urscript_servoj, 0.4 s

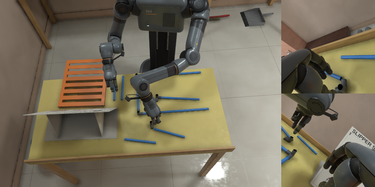R joints -2 21 -5 137 19 -71 7, 529 -223 906, 37 10 -93, 90 23 38, 29, tips 17 24 124, 26 70 125, 6 69 125, -13 40 67. L joints 63 7 -50 63 16 -102 93, 682 6 866, 0 0 -100, -73 -69 0, 35, tips 16 -21 124, 26 -72 125, 6 -72 125, -13 -40 67. Torso joints 569. Base. Camera 1207 93 2051, -49 -12 -86, -14 99 -6
servoj([-0.0327, 0.3583, -0.0818, 2.3954, 0.3364, -1.2469, 0.1295]) # right
rq_move(178) # right
set_thumb([0.017, 0.024, 0.124]) # right
set_index([0.026, 0.070, 0.125]) # right
set_middle([0.006, 0.069, 0.125]) # right
set_ring([-0.013, 0.040, 0.067]) # right
servoj([1.1021, 0.1296, -0.8648, 1.1068, 0.2740, -1.7780, 1.6205]) # left
rq_move(163) # left
set_thumb([0.016, -0.021, 0.124]) # left
set_index([0.026, -0.072, 0.125]) # left
set_middle([0.006, -0.072, 0.125]) # left
set_ring([-0.013, -0.040, 0.067]) # left
set_torso([0.569])
set_base([0.000, 0.000, 0.0000])

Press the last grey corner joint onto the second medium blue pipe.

servoj([-0.0326, 0.3583, -0.0813, 2.3950, 0.3372, -1.2468, 0.1293]) # right
rq_move(179) # right
set_index([0.026, 0.069, 0.125]) # right
servoj([1.0942, 0.1213, -0.8744, 1.0849, 0.2675, -1.7521, 1.6280]) # left
rq_move(184) # left
set_thumb([0.017, -0.028, 0.123]) # left
set_index([0.026, -0.069, 0.124]) # left
set_middle([0.006, -0.069, 0.124]) # left
set_ring([-0.013, -0.040, 0.065]) # left
